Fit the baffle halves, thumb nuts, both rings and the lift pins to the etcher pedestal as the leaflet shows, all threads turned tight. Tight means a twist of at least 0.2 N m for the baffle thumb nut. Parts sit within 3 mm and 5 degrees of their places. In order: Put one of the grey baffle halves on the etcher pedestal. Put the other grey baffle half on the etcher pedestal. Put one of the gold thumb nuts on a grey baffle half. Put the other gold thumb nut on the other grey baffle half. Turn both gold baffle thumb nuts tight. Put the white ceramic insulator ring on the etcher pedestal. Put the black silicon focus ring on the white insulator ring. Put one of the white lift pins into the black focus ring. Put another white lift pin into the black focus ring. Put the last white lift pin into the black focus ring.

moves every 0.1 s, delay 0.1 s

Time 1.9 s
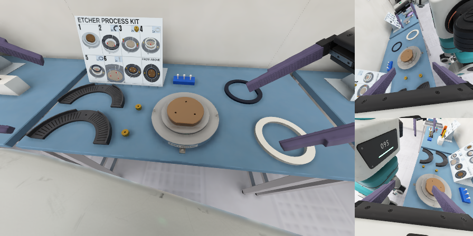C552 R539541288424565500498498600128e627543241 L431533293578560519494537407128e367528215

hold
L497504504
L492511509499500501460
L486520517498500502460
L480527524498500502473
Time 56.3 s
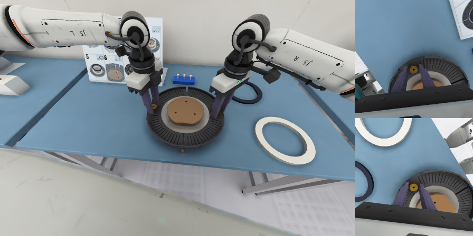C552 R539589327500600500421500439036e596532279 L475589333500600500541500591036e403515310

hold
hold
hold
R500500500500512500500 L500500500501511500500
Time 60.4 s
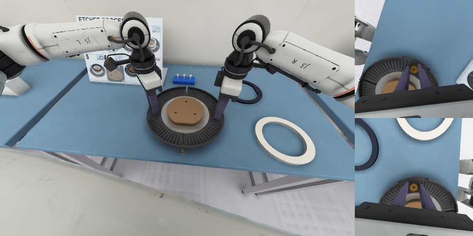C552 R539589327500600500465500406036e595535279 L475589333500600500452500588037e403525312

hold
R500500500500488500500 L500500500500488500500
R500500500500466500500 L500500500500468500500e499495499
R500500500500451500500 L500500500500455500500
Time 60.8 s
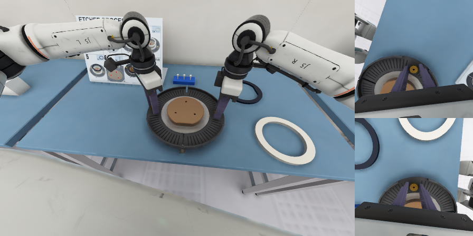C552 R539589327500600500479500402036e595535279 L475589333500600500440500580036e403524312

R500500500500447500500 L500500500500450500500
R500500500500447500500 L500500500500449500500
R500500500500446500500 L500500500500450500500
R500499500501446500500 L500500500500450500500e498497499
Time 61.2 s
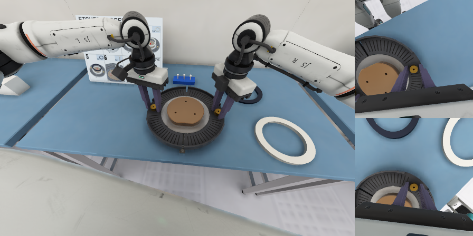C552 R539589327500600500556500417036e595534279 L475589333500600500401500517036e403524311

R500499500501446500500 L500500500500450500500
R500500500500447500500 L500500500500450500500
R500501500500447500500 L500500500500450499500e500496499
R500500500500446500500 L500500500500449499500
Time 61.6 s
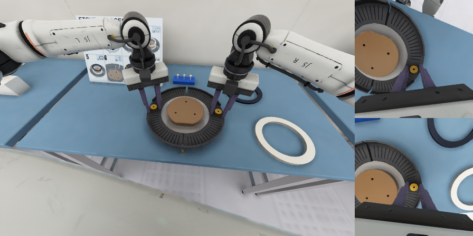C552 R539589327500600500599500484036e596534279 L475589333500600500417500445036e403522311

R500499500500446500500 L500499499500449500500
R500500500500446500500 L500500500500450500500
R500501500500446500500 L500500500500450500500
R500500500500447500500 L500500500500450500500e499495499
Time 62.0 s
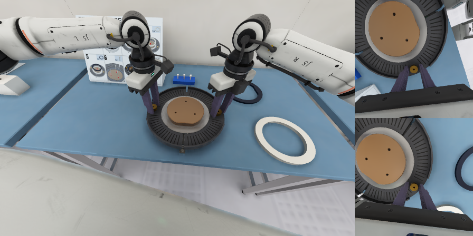C552 R539589327500600500579500561036e596533279 L475589333500600500479500402036e403521311

R500500500500447500500 L500500500500450500500
R500500500500446500500 L500500500500450500500
R500500500500446500500 L500500500500450500500
R500500500500446500500 L500500500500449500500e499496499
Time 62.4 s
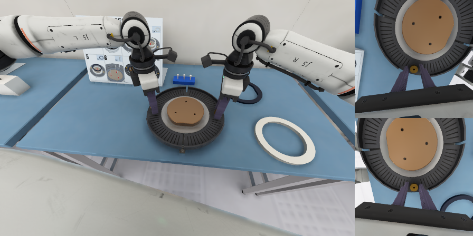C552 R539589327500600500520500598036e596533279 L475589333500600500544500410036e403520311

R500500500500446500500 L500500500500449500500
R500500500499447500500 L500500500500450500500
R500500500499447500500 L500500500500450500500
R500500500500446500500 L500500500500450500500e500495499
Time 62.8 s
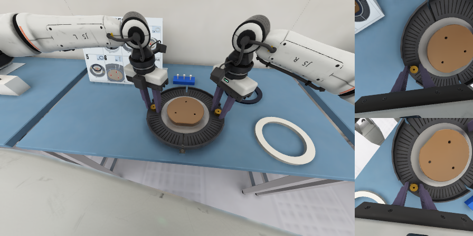C552 R539589327500600499434500575036e595533279 L475589333500600500597500475036e403519311

R500500500500446500500 L500500500500450500500
R500500500500447500500 L500500500500450500500
R500500500500447500500 L500500500500449500500
R500500500500446500500 L500500500500449500500e501494499
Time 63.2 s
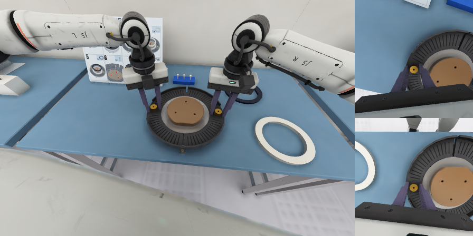C552 R539589327500600499401500514036e595533279 L475589333500600500592500540036e403518311

R500500500500446500500 L500500500500450500500
R500500500501458500500 L500500500500462500500
R500500501501480500500 L500500500500482500500
L500500500500495500500
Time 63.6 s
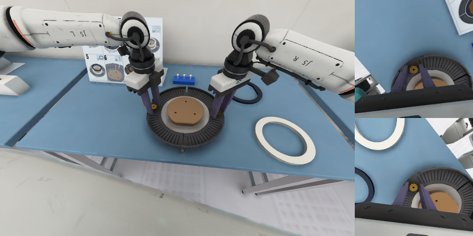C552 R539589327500600500418500443036e596532279 L475589333500600500544500590036e403516310

R500500500
R500500500500500500464 L500500500500501500464
hold
hold
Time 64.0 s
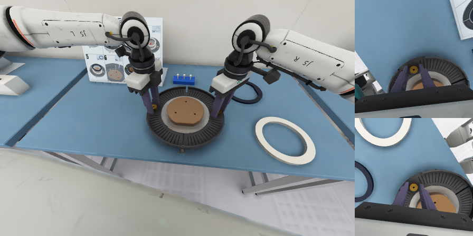C552 R539589327500600500421500439036e596532279 L475589333500600500540500591033e403516310

hold
hold
R500500499
R500500499500513500500 L500500500500511500500
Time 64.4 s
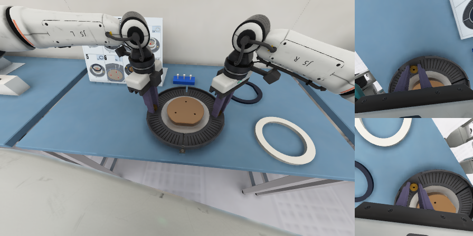C552 R539589327500600500421500439026e596532278 L475589333500600500541500591026e403516310

R500500499499534500500 L500500500500531500500
R500500499499549500500 L500500500500545500500
R500500499500553500500 L500500500500550500500
R500500499500554500500 L500500500500551500500e502501501
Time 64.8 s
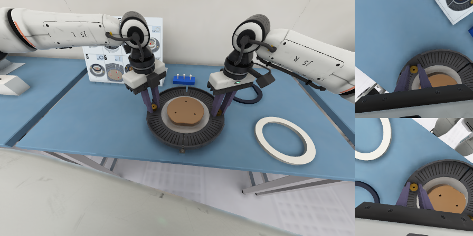C553 R539589327500600500401500489026e596532278 L475589333500600500579500561026e403518310

R500500499499554500500 L500500500500550500500
R499500499499554500500 L500500500500550500500
R499500499500554500500 L500500500500550500500
R499500499500553500500 L500500500500550500500
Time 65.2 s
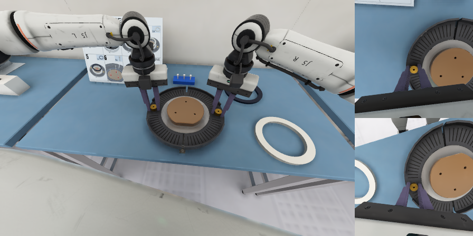C553 R539589327500600500418500557026e595533279 L475589333500600500600500498026e403518311

R499500499500553500500 L500500500500551500500e500499500
R499500499500554501500 L500500500500551500500
R499500500500554501500 L500500500500550500500
R499500500500554500500 L500500500500550500500
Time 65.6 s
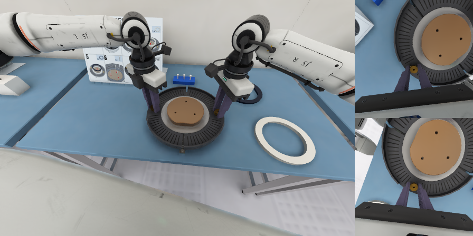C552 R539589327500600500495500600026e596533279 L475589333500600500564500423026e403520311

R499500500500554500500 L500500500500550499500
R499500500500554501500 L500500500500551499500
R499500500500554500500 L500500500500551500500e499501500
R499500500500553500500 L500500500500550500500
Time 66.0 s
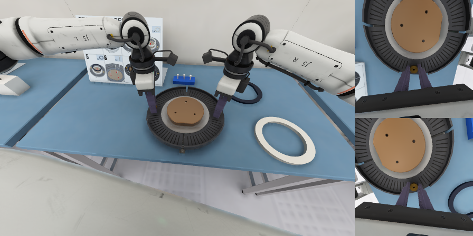C552 R539589327500600500570500572026e596534279 L475589333500600500492500400026e403521311

R499500500500553500500 L500500500500550500500
R499500500500554500500 L500500501500550500500
R499500500501554500500 L500500501500550500500e500500500
R499500500501554500500 L500500501500550500500
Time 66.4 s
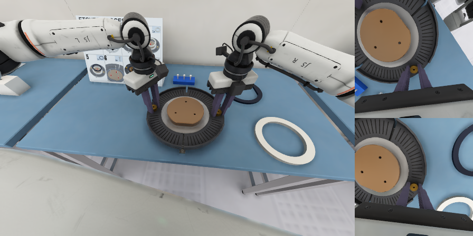C552 R539589327500600500600500498026e596534279 L475589333500600500426500433026e403523311

R499500500500554500500 L500500501500551500500
R500500500500554500500 L500500501500551500500
R500500500500553500500 L500500501500550500500
R500500500500553500500 L500500501501550500500e500500500
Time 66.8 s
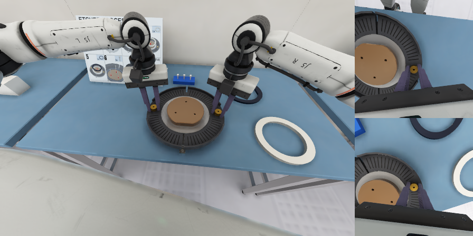C552 R539589327500600500567500426026e595535279 L475589333500600499400500504026e403524312

R500500500500554500500 L500500501501550499500
R500500500500554500500 L500500501500550499500
R500500500500554500500 L500500501500551500500
R500500500500542500500 L500500501500539500500
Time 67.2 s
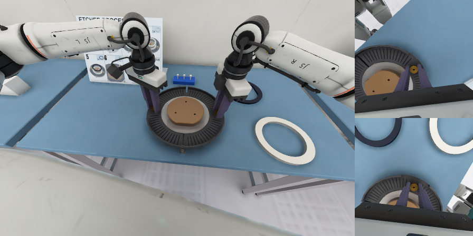C552 R539589327500600500492500400026e595535279 L475589333500600500430500572026e403525312

R500500500500520500500 L500500501500518500500
hold
hold
R500500500500500500510 L500500501500500500511
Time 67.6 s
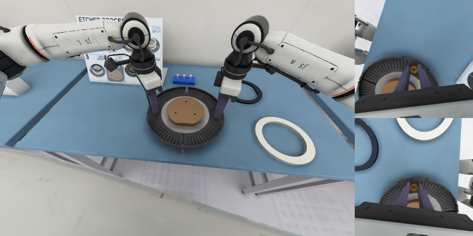C552 R539589327500600500465500406026e595535279 L475589333500600500451500587026e403525312

hold
hold
hold
hold
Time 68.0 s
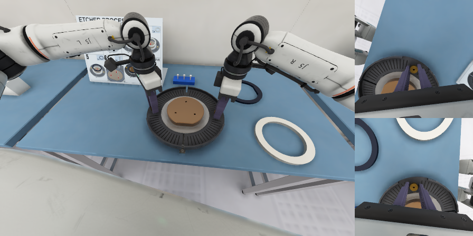C552 R539589327500600500465500406036e595535279 L475589333500600500451500587036e403525312

hold
R500500500500496500500 L500500499500496500500
R500500500500477500500 L500500499500479500500e499496499
R500500500500457500500 L500500500500460500500
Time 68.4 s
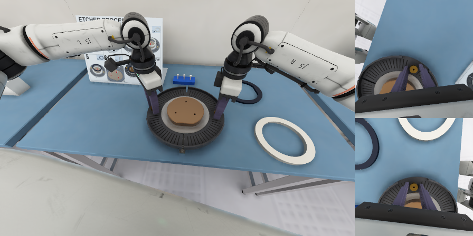C552 R539589327500600500472500404036e595535279 L475589333500600500446500584037e403525312

R500500500500448500500 L500500500500451500500
R500500500500447500500 L500500500500450500500
R500500500500447500500 L500500500500450500500e501496500
R500499500500446500500 L500500500500450500500
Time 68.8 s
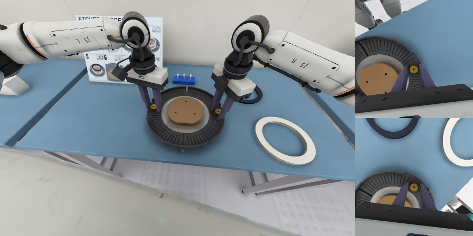C552 R539589327500600500555500417036e595535279 L475589333500600500402500517037e403524311

R500499500500446500500 L500500500500450500500
R500500500500446500500 L500500500500449500500
R500500500500446501500 L500500500500449500500e499496499
R500500500500446501500 L500500500500450500500
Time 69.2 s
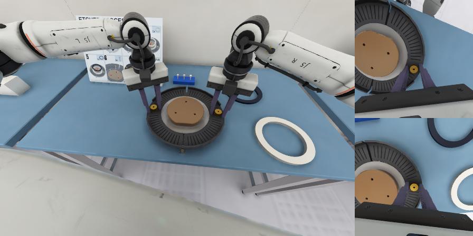C552 R539589327500600500599500484036e596534279 L475589333500600500417500444037e403522311

R500500500500447500500 L500500499500450500500
R500500500500447500500 L500500500500450500500
R500500500500446500500 L500500500500450500500e499496499
R500500500500446500500 L500500500500450500500
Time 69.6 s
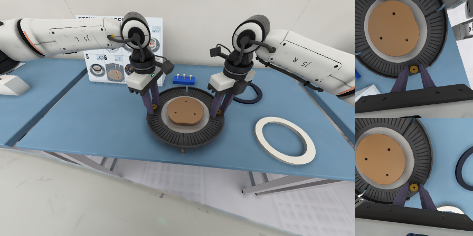C552 R539589327500600500579500561036e596534279 L475589333500600500479500402037e403521311

R500500500500446500500 L500500500500450500500
R500500500500446500500 L500500500500450500500
R500500500500447500500 L500500500500449500500e499495499
R500500500500447500500 L500500500500449500500
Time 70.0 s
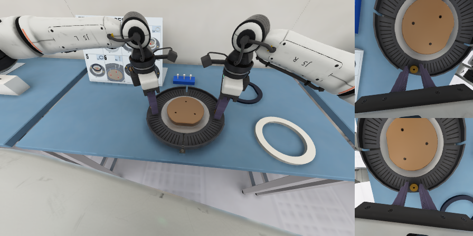C552 R539589327500600500510500600036e596533279 L475589333500600500553500415037e403520311

R500500500500446500500 L500499500500450500500
R500500500500446500500 L500500500500450500500
R500500500500446500500 L500500500500450500500
R500500500499446500500 L500500500500450500500e500495499
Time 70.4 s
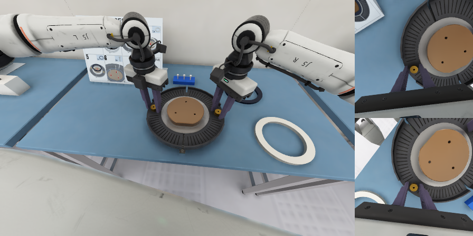C552 R539589327500600500442500582036e596533279 L475589333500600500594500466037e403520311

R500500500499447500500 L500500500500450500500
R500500500500447500500 L500500500500450500500
R501500500501446500500 L500500500500450500500
R501500500500446500500 L500500500500450500500
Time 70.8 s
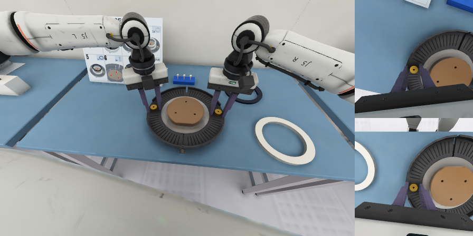C552 R539589327500600500400500503036e596533278 L475589333500600500587500549037e403518310

R500500500500446500500 L500500500500450501500e503494500
R499500500500450500500 L500500500500453501500
R500500500500469500500 L500500500500471500500
L500500500500490499500
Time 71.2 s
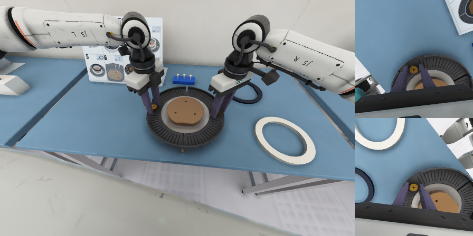C552 R539589327500600500420500440036e596532279 L475589333500600500542500591037e403516310

hold
R500500500500500500464 L500500500500500500464
hold
hold
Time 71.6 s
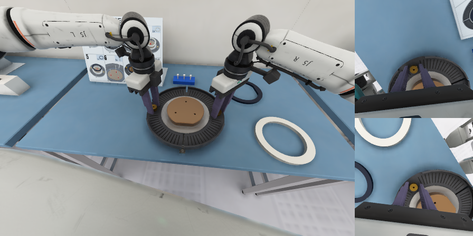C552 R539589327500600500421500439036e596532279 L475589333500600500540500591037e403516310

hold
hold
hold
R500500500500504500500 L500500500500504500500
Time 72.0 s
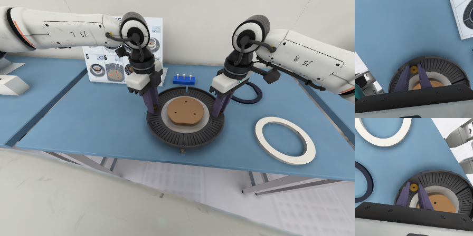C552 R539589327500600500421500439026e596532279 L475589333500600500540500591026e403516310

R500500500500523500500 L500500500500521500500
R500500500500543500500 L500500500500540500500
R500500500500552500500 L500500500500549500500e502501501
R500500500500553500500 L500500500500550500500
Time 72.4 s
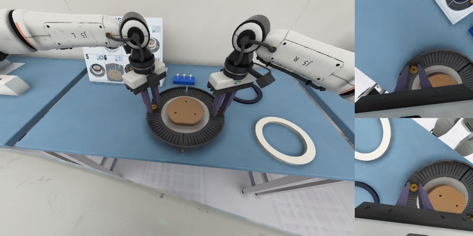C552 R539589327500600500401500489026e596533279 L475589333500600500580500560026e403517310

R500500500500554500500 L500500500500550500500
R500500500500554500500 L500500500500550500500
R500500500500554500500 L500500500500550500500
R499500500500554500500 L500500500500551500500e499501500
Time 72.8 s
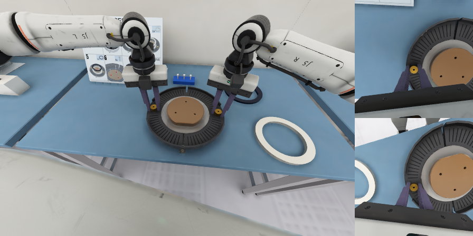C552 R539589327500600500424500565026e596533278 L475589333500600500599500489026e403519311

R499500500500554500500 L500500500500551500500
R499500500500553500500 L500500500500550500500
R499500500500553500500 L500500500500550500500
R499500500500554500500 L500500500500550500500
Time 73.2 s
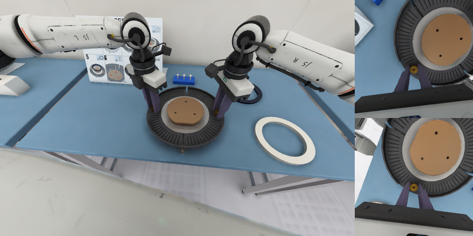C552 R539589327500600500495500600026e596533279 L475589333500600500564500423026e403520311

R499500500500554500500 L500500500500550500500e499502500
R499500500500554500500 L499500500500551499500
R499500500500554500500 L499500500500551499500
R499500500500553500500 L499500500500550500500e500500500
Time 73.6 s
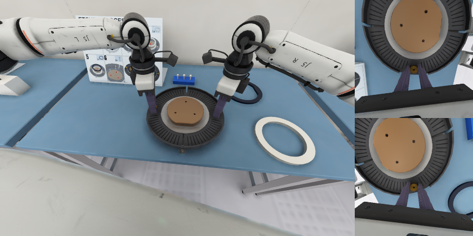C552 R539589327500600500570500572026e595534279 L475589333500600500492500400026e403522311

R499500500500553500500 L499500501500550500500
R499500500500554500500 L499500501500550500500
R499500500500554501500 L499500501501550500500
R499500500500554501500 L499500501501550500500
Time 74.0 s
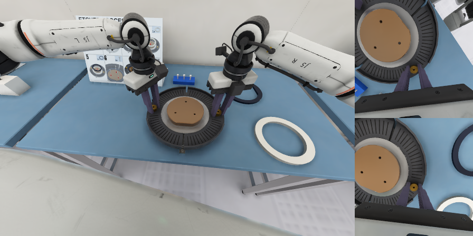C552 R539589327500600500600500509026e595534279 L475589333500600500432500426026e403522311

R499500500500554500500 L500500501501550500500e500500500
R499500500500554500500 L500500501501551500500
R499500500500554500500 L500500501501551500500
R499500500500553500500 L500500501500550500500
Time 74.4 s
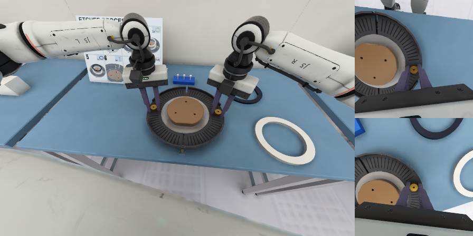C552 R539589327500600500567500426026e595535279 L475589333500600500400500504026e403524311

R499500500500553500500 L500500501500550500500
R499500500500554500500 L500500501501550500500e500501500
R499500500500554500500 L500500501501551499500
R499500500500550500500 L500500501500547499500
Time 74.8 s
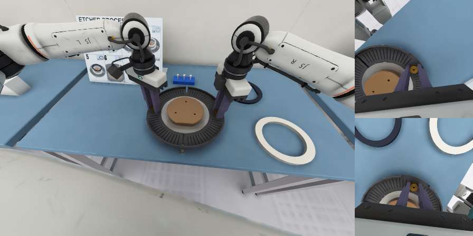C552 R539589327500600500492500400026e595535279 L475589333500600500431500572026e403525312

R499500500500531500500 L500500501500529500500
R500500500500511500500 L500500501500510500500
hold
hold
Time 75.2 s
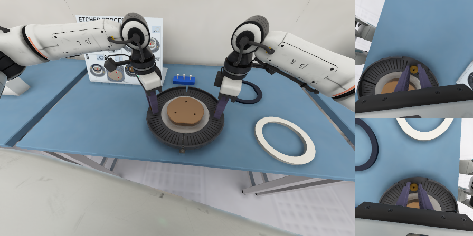C552 R539589327500600500465500406026e595536279 L475589333500600500452500588026e403525312

R499500500500500500510 L500500501500500500510
hold
hold
hold
hold
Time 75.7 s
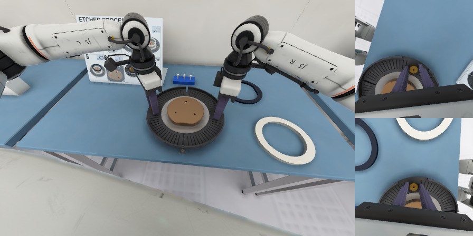C552 R539589327500600500465500406036e595536279 L475589333500600500452500588036e403525312

R501500500
R501500500500496500500 L501500499500496500500
R501500500500477500500 L501500499500478500500e498497499
R500500500500457500500 L500500500500460500500
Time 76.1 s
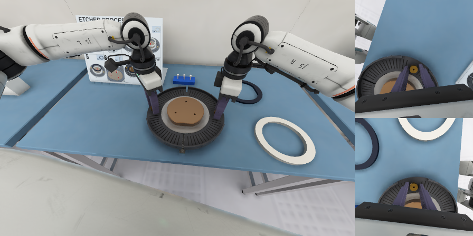C552 R539589327500600500479500402036e595535279 L475589333500600500440500580036e403525312

R500500500500448500500 L499500500500451500500
R500500500500447500500 L499500500500450500500
R500500500500446500500 L500500500500450500500e499495499
R500500500500446500500 L500500500500449500500
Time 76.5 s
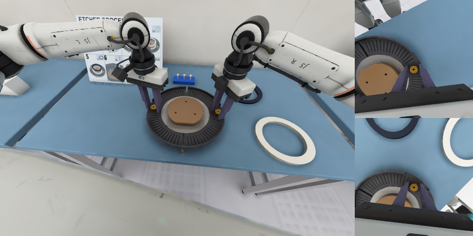C552 R539589327500600500547500412036e595535279 L475589333500600500404500527036e403524311

R500500500500446501500 L501500500500449500500
R500500500500447501500 L500500500500450500500
R500500500500447500500 L500500500500450500500
R500500500501446500500 L500500500500450500500e498497499
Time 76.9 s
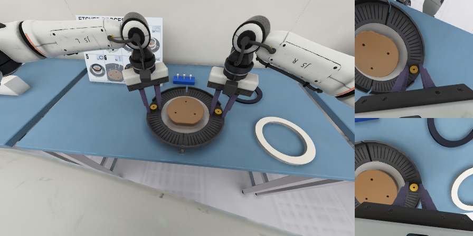C552 R539589327500600500599500484036e595534279 L475589333500600500417500444036e403523311

R500500500500446500500 L500500500500450499500
R500500500500446500500 L500500500500450499500
R499500500500446500500 L500500500500450500500e499495499
R500500500500447500500 L500500500499450500500
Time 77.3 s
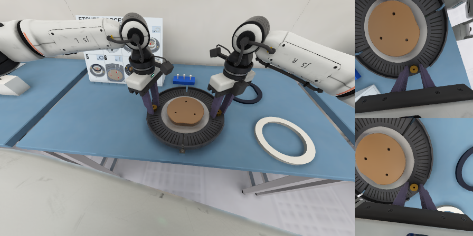C552 R539589327500600500579500561036e596534279 L475589333500600500479500402036e403522311

R500500500500447500500 L501499500500449500500
R500500500500446500500 L500500500500449500500
R500500500500446500500 L500500500500450500500
R500500500500446500500 L500500500500450500500e500495499
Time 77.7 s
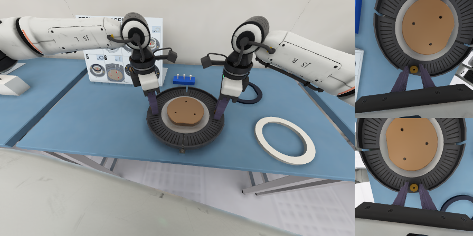C552 R539589327500600500520500598036e596533279 L475589333500600500544500410036e403521311

R500500500500446500500 L500500500500450500500
R500500500499447500500 L500500500500450500500
R500500500499447500500 L500500500500450500500
R500500500500446500500 L500500500500450500500e500494499
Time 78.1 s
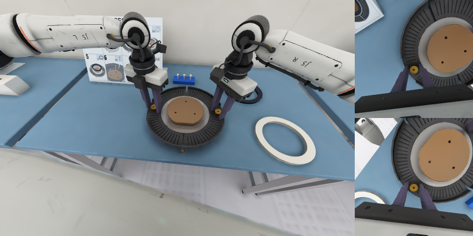C552 R539589327500600499434501575036e595533279 L475589333500600500597500475036e403519311

R501500500500446500500 L500500500500449500500
R501500500500446500500 L500500500500449500500
R500500500500446500500 L499500500500450500500
R500500500500447500500 L500500500500450500500
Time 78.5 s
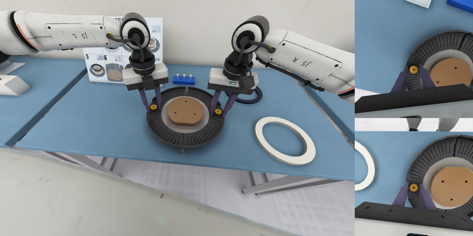C552 R539589327500600500400500503036e596533279 L475589333500600500587500549036e403518310

R500500500500447500500 L500500500500450500500
R500500500500450500500 L500500500500453500500e501494499
R500500500500469500500 L500500500500471500500
R500500500500489500500 L500500500499490500500
